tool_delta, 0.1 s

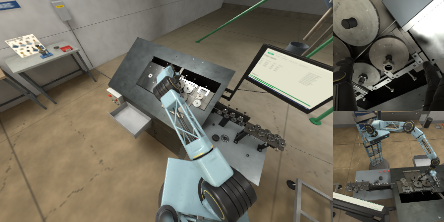R 144 794 989, 43 82 38, -17 -33 93, 152, tips 0 -92 176, 30 123 158, 0 91 178, -30 124 157. Base. Camera 1940, 0 80 61, 100 0 0

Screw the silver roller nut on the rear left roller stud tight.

R498514492494503501500t500498499i500501499m500500500r500500500 B500500500
